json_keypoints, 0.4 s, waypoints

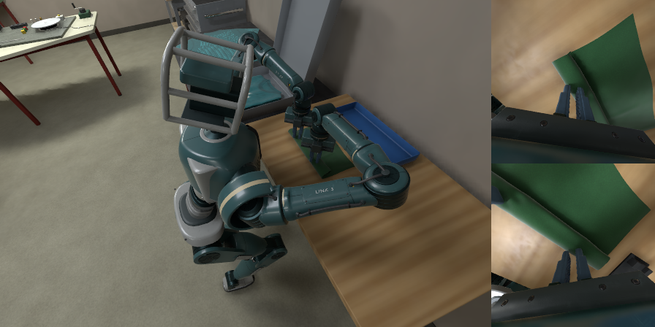R 363 -56 38, 0 -2 -100, 74 -67 1, 12. L 371 91 36, -1 0 -100, 73 -68 -1, 12. Base. Camera -44 -518 710, 18 62 -76, 93 -36 -7
{"right": {"points": [362.8, -54.2, 158.1, 351.1, -45.8, 37.9, 374.9, -67.2, 38.4]}, "left": {"points": [372.4, 90.5, 156.2, 382.9, 79.7, 36.1, 359.5, 101.3, 36.3]}, "base": [0.0, 0.0, 0.000]}

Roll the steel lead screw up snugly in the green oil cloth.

{"right": {"points": [400.9, -55.8, 153.8, 388.7, -47.3, 33.7, 412.4, -68.7, 34.0]}, "left": {"points": [411.1, 88.3, 151.7, 421.1, 77.6, 31.6, 397.6, 99.2, 31.9]}, "base": [0.1, 0.0, 0.000]}
